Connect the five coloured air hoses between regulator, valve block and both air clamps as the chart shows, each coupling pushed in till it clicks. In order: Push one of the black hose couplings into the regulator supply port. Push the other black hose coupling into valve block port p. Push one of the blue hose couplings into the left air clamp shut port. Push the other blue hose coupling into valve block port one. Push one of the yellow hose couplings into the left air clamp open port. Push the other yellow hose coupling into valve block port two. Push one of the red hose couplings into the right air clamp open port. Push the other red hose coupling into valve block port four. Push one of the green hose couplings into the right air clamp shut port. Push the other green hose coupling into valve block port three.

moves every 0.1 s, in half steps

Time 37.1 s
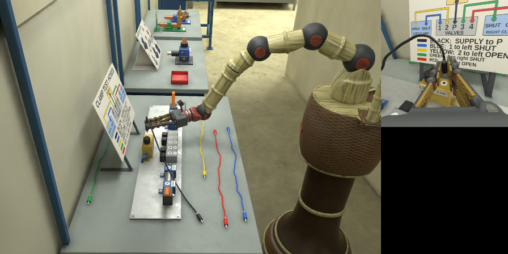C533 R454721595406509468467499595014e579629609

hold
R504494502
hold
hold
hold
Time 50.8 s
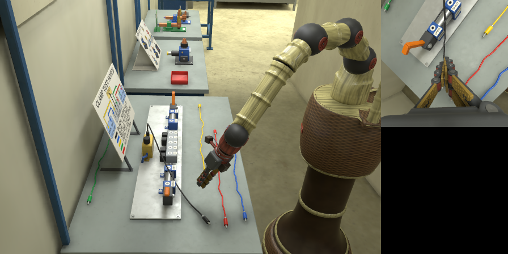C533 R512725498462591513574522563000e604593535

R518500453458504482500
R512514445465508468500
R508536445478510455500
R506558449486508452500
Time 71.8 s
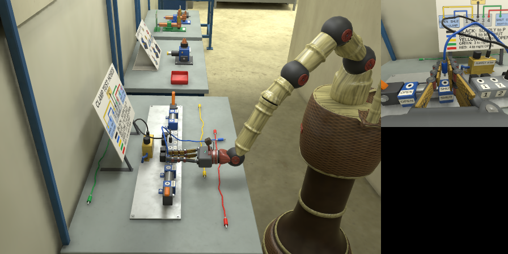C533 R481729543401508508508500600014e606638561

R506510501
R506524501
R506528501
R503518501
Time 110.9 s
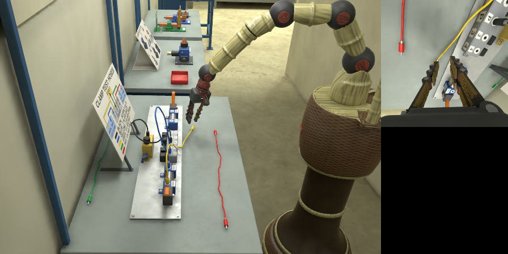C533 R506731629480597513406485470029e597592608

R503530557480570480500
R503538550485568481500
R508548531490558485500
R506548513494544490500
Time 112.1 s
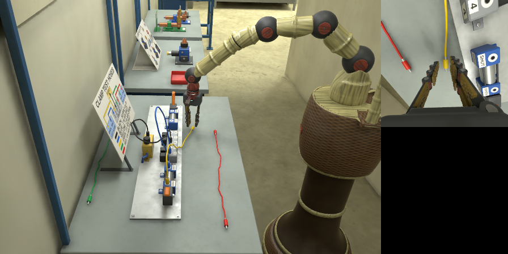C533 R507744639502600504404500529029e587610617

R502500499
hold
hold
R501498502
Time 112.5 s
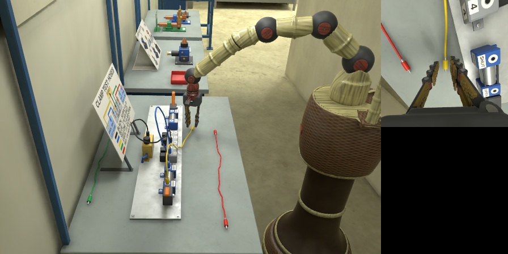C533 R506745639501600504404500529029e587611617

R500510504504500500500
R500522504509502499500
R502526503507502500500
R502524503506502501500
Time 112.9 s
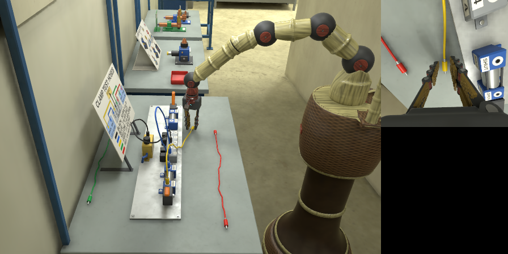C533 R506749639502600508405500530029e586615616

R503522505
R502518503
R504510502
hold
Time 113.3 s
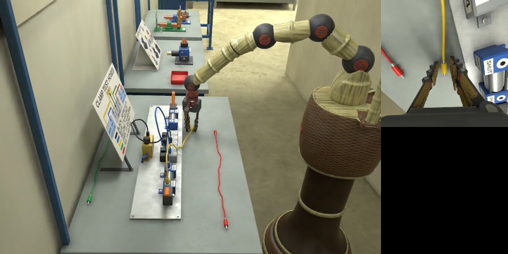C533 R506753640501600509405499530029e585618616

hold
R506502501499500498471
hold
hold
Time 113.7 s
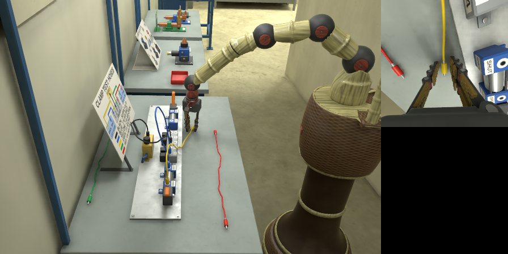C533 R506753640501600509405499530029e585618616

hold
hold
hold
R507500500
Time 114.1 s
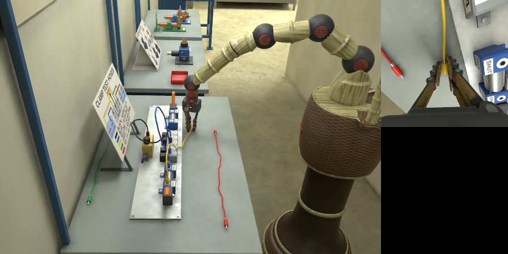C533 R506753640501600509405499530015e585618616

hold
hold
hold
hold
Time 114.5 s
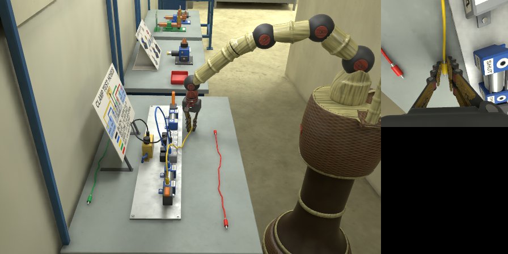C533 R506753640502600509405499530014e585618616

hold
R505476497
R506450494500500500500
R499420487491502508500
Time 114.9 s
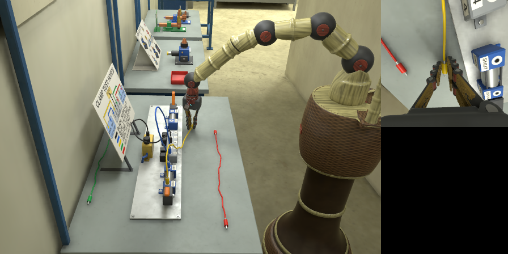C533 R506747639501600508405498530014e586614616

R500410478481508515500
R502416473467512523500
R502432466457514530500
R499446465452516533500
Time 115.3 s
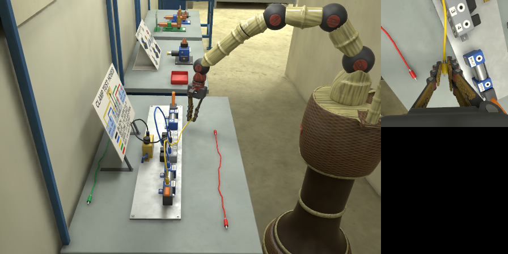C533 R506732632482597486409489540014e595597619

R495450463450518534500
R494456457450520534500
R492458450453524535500
R488464441458528534500
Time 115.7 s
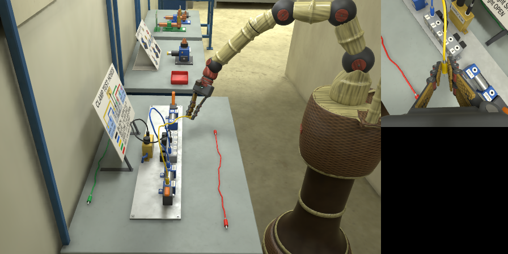C533 R504723623456581461420485558014e604594623

R483470433460532535500
R479480423462534534500
R475486416463538535500
R473494413465538534500
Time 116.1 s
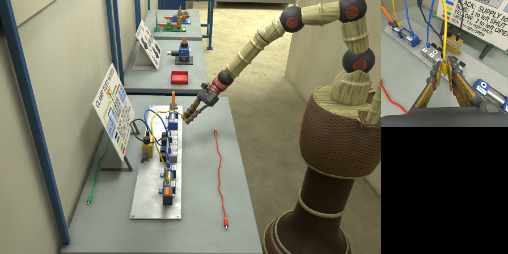C533 R499720606429556457441487580014e612600617

R470500412466536536500
R467504419468532535500
R465512430468526532500
R458520446474518531500
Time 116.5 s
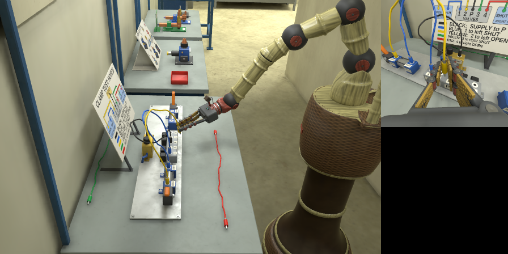C533 R491722589411528463461496592014e614615606

R455530460481512526500
R457532473488506522500
R465528482492502517500
R481514493e471548495
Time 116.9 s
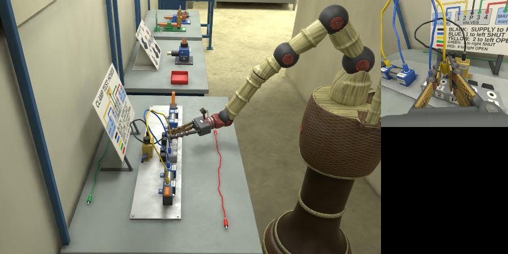C533 R481729584407512465464498593014e608634602

Re482518497
hold
R504496500
hold
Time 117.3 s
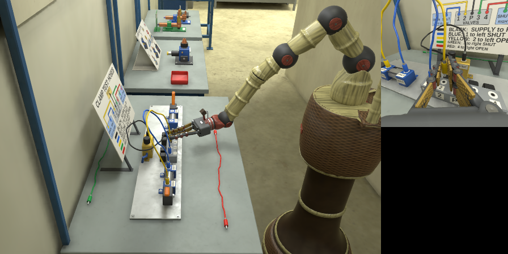C533 R482729584407512465464498593014e607635602

hold
hold
hold
hold
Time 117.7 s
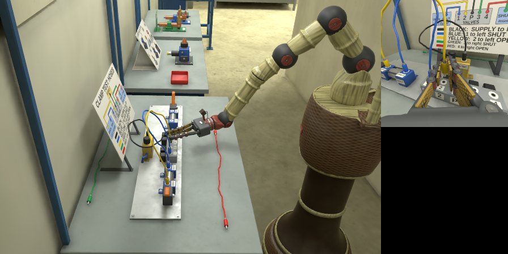C533 R481729584407512465464498593014e607635602

hold
R504510500496500505500
R505526497492500510500
R508530497494500509500
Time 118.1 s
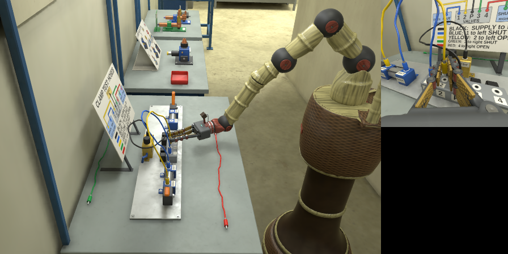C533 R482733583407508464464499593014e606640602

R504520500
R504512502
R506512501
R504506502
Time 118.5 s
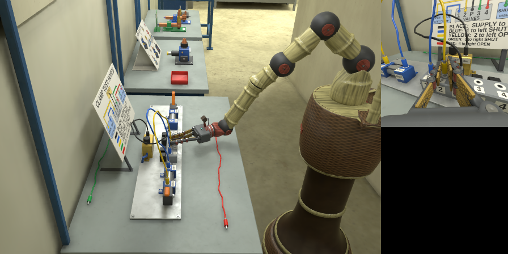C533 R482736583407506464464499593014e605644602

hold
hold
hold
R504508502
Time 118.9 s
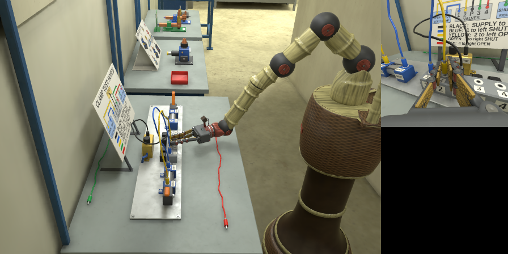C533 R482736583407506464464499593014e605645602

R504512502
R506516501
R506516501
R506522501
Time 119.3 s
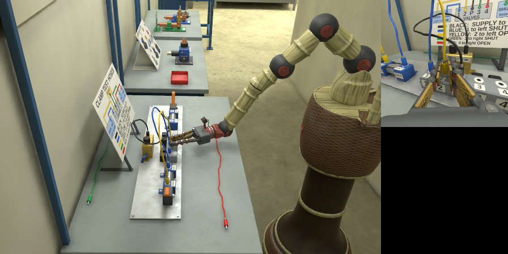C533 R482738583407504464464499593014e605647602

R507524503501500494500
R506524501
hold
R508516502501502494500
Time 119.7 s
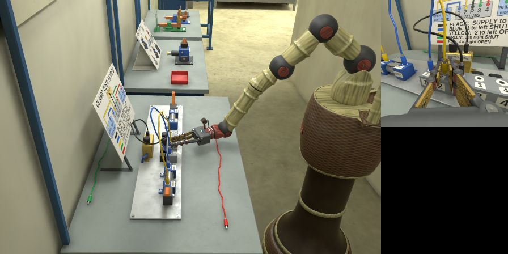C533 R482739583407505464464499593014e604648602

hold
hold
R507512503
R506506501501500497500
R504502502
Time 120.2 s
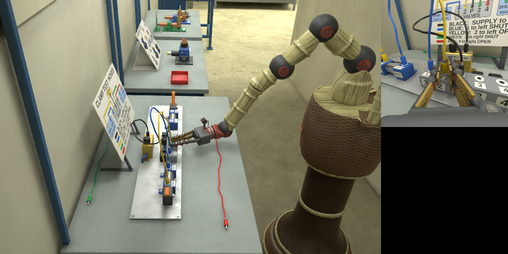C533 R482739583407506464464500593014e604648602

R503498501
R503496501500500500500
hold
hold
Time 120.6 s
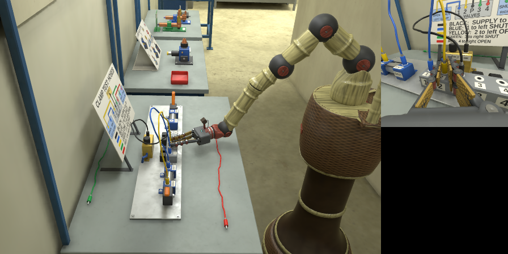C533 R482739583407506464464500593014e604647602

R504498502
R504498502500500500510
hold
hold
hold
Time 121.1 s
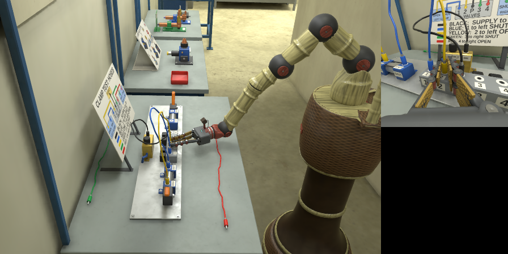C533 R482739583407506464464500593016e604647602

hold
hold
hold
hold
hold
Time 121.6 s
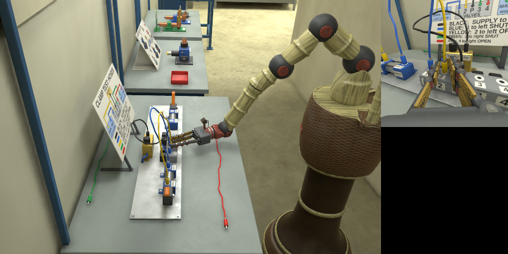C533 R482739583407506464464500593024e604647602

hold
R504494502
hold
hold
hold
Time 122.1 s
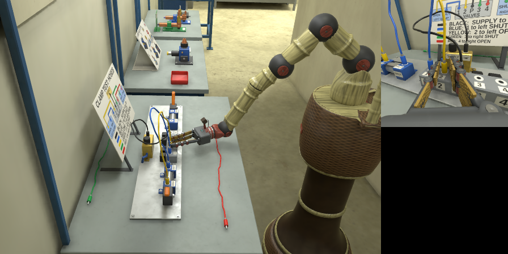C533 R482739583407506464464500593024e605647602

R524492508
R546486516501500494500
R554476522506500484500
R553466523512500474500
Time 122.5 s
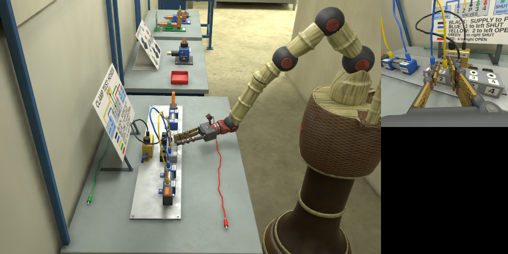C533 R491736586407514465464499593024e608638604

R553464523514498470505
R555466527521492463500
R556470533530486457500
R554470539533478455500
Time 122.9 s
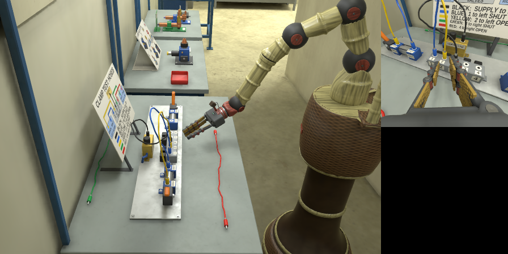C533 R503730592418545465458494590029e615614606

R552474540534472457500
R548476543534466460500
R548480543532464461500
R548486545531462463500
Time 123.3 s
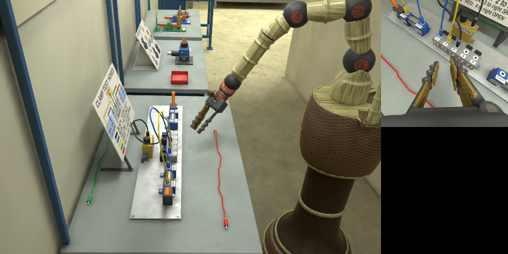C533 R513726600444574462436489576029e613593611

R549488547531460466500
R551494550533460470500
R553500554535458473500
R554508556536458475500
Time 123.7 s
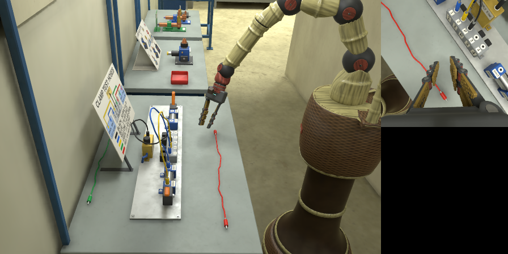C533 R524726611471591470415489551029e606581615

R552512559538458478500
R550520560540456481500
R549526559541456483500
R547540555540458481500
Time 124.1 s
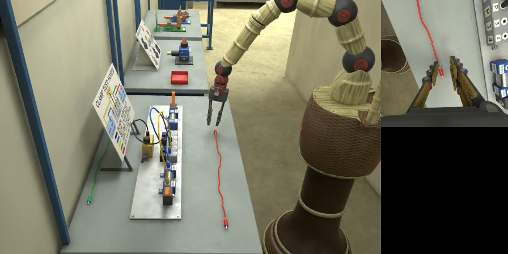C533 R533731621487598487403491523029e602578615

R542552551539460480500
R526558538530470483500
R509554518520482490500
R503534508
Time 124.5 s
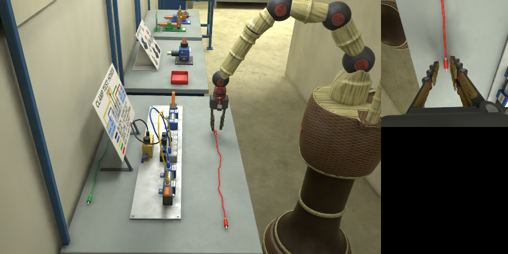C533 R539744629500600507400500500029e596586613

R502512503
hold
hold
R499510503503500501500
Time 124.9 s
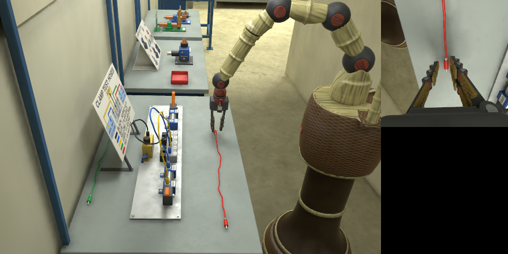C533 R539745629500600508400500500029e595587612

R495524503504500502500
R497530502
R498526504
R500522504
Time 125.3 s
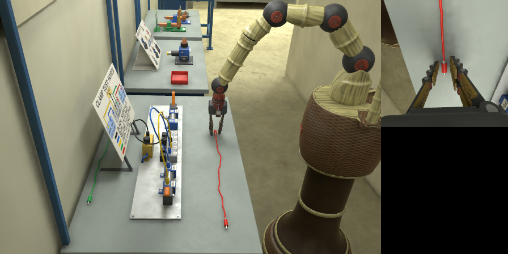C533 R537751629500600509400500500029e593592612

R505518504
R504508502
hold
hold
